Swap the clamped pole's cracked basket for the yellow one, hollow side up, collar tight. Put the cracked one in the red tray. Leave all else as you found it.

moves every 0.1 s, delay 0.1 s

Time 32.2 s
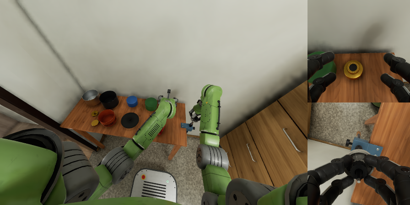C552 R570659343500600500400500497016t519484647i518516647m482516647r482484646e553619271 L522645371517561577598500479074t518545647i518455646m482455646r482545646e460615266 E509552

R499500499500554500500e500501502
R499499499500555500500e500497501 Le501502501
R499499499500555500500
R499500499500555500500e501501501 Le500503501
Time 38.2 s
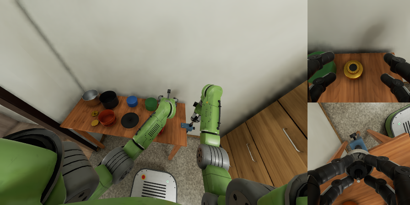C552 R571659343500600500435500424016t518484647i518516647m482516646r482484646e553618271 L522645371517561577598500479074t518545647i518455646m482455646r482545646e460616266 E509552

R499499499499555500500e500498501
R499500499499554500500e500499501
R499500499500554499500e500500501
R500499499500555499500e500500500
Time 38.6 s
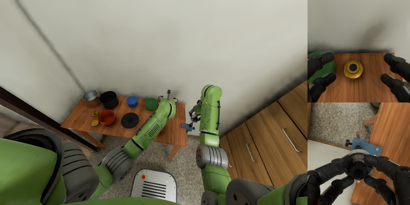C552 R570660343500600500400500497015t518484647i518516647m482516646r482484646e553619271 L522646371517561577598500479074t518545647i518455646m482455646r482545646e460616266 E509552

R500499499500555500500e500500501
R499499499500555500500e501499501
R499499499500555500500e500499501
R499499499500555500500e500500501
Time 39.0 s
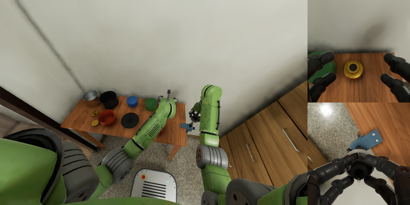C552 R571660343500600500430500572015t518484647i518516647m482516646r482484646e553619271 L522646371517561577598500479074t518545647i518455646m482455646r482545646e460616266 E509552

R500499499500555500500t500503500i500497500m500497500r500502500e500501501
R500499499500555500500t500505500i500495500m500495500r500505500e500500501
R499499499500555500500t500505500i500495500e500500501
R499499499500555500500t500505500i500495500m500495500r500505500
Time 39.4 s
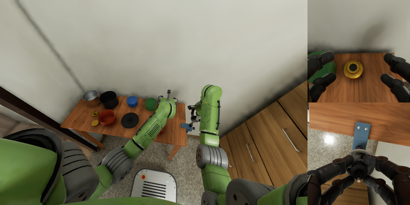C552 R571660343500600500507500600011t518487647i518514647m482514647r482486646e553619271 L522645371517561577598500479074t518545647i518455646m482455646r482545646e460616266 E509552

R499499499500551500500t500505500i500495500m500495500r500505500e500505502
R500499499500531499500t500505500i500495500m500495500r500505500
Rt500504500i500495500m500500499r500502500
R499500499500500500500t500504498i500494498m500494498r500505498
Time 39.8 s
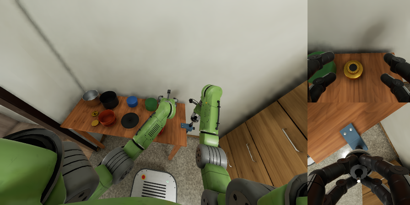C552 R570659343500600500568500573000t518493647i518508647m482509647r482491647e553621271 L522645371517561577598500479074t518545647i518455646m482455646r482545646e460616266 E509552

R500500499500494500500t500508496i500489495m500489495r500511495
R500500499500475500500
R499499499500456500500
R499499499501447500500i500490495m500492497
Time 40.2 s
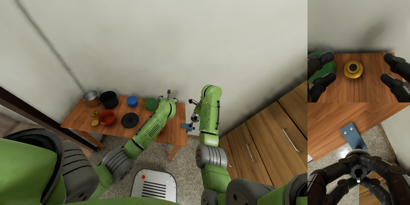C552 R571660343500600500556500583000t519495646i518506646m482504645r482495645e553620271 L522645371517561577598500479074t518545647i518455646m482455646r482545646e460616266 E509552

R499498499501445501500t499505497i500490495m500492496r500508496
R499498499500445500500t499506497i500489495m500491496r500510496
R499498499500445500500i500488494r500510495
R499498499500445500500
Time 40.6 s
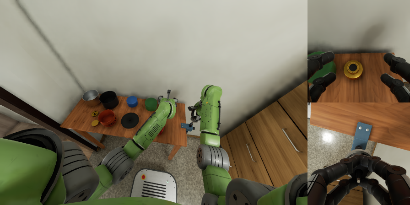C552 R570660343500600500478500598000t519498645i518504646m482503645r482496645e553617270 L522645371517561577598500479074t518545647i518455646m482455646r482545646e460616266 E509552

R499498499500445500500
R499498499500445500500m500491495
R500498499501445500500
R500498499501445500500
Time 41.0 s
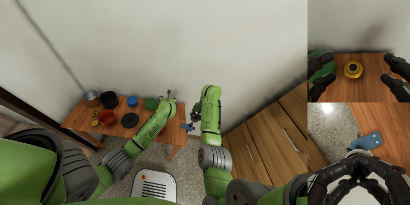C552 R570660343500600500413500549000t519497645i518504646m482503645r482496645e553613269 L522645371517561577598500479074t518545647i518455646m482455646r482545646e460616266 E509552

R500498499500445500500m500491496
R499498499500445500500
R499498499500445500500
R500498499500445500500e500499501 Le500499501
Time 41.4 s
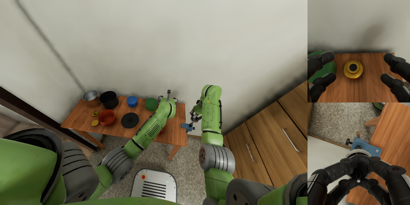C552 R571660343500600500405500468000t519498645i518504646m482503645r482496645e553609269 L522645371517561577598500479074t518545647i518455646m482455646r482545646e460616266 E509552

R500499499501445500500
R500499499501445500500e500502500 Le500499501
R499498499500445500500
R500498499500445500500
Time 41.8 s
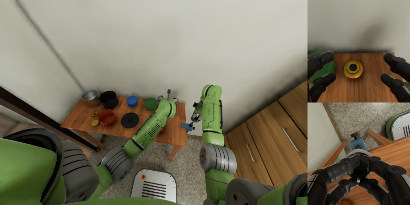C552 R571659343500600500460500408000t519498645i518504646m482502645r482495645e553608269 L522645371517561577598500479074t518545647i518455646m482455646r482545646e460615266 E509552

R500498499500445500500
R499498499501445500500
R499498499501445500500
R499498499500445500500
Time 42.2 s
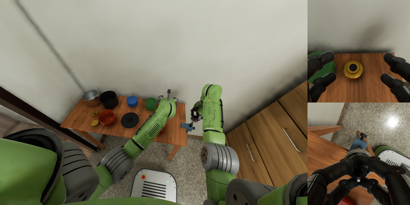C552 R571658343500600500541500409000t519497645i518504645m482503645r482496645e553604268 L522645371517561577598500479074t518545647i518455646m482455646r482545646e460615266 E509552

R499499499500445500500
R500498499500445500500
R500498499500449500500
R499498499500469501500
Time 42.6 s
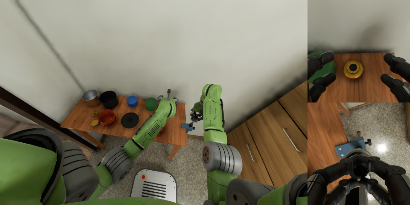C552 R571658343500600500595500470000t519497645i518503645m482502645r482496645e553601268 L522645371517561577598500479074t518545647i518455646m482455646r482545646e460615266 E509552

R499499499500489501500
hold
hold
R499488499500503500500i500490495m500492496r500509496e500495501 Le500493500
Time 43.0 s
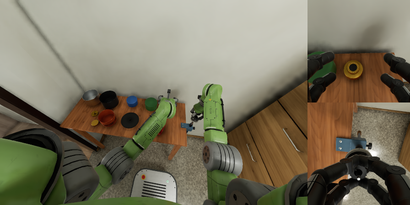C552 R571658343499600500600501498000t519497645i518503645m482502645r482496645e553601268 L522645371517561577598500479074t518545647i518455646m482455646r482545646e460615266 E509552

R499478499500506499500t499505498i500492496m500493497r500508497e500494501
R500473499501508499500m500494497r500507497
R501473499501508500500
R510475500502508497500i500493497
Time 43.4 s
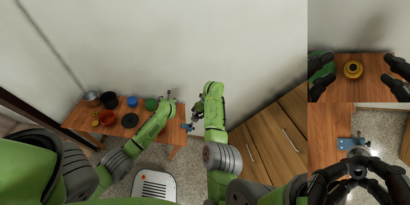C552 R571652343500600500599500490000t519497645i518503645m482503645r482496645e553601268 L522646371517562577598500479074t518545647i518455646m482455646r482545646e460615266 E509552

R521481500504508494500t499504498m500495498r500506497
R533488499507508491500
R543494499510507488500r500506498 L501499498
R548497499511506487500 L508500491499503500500
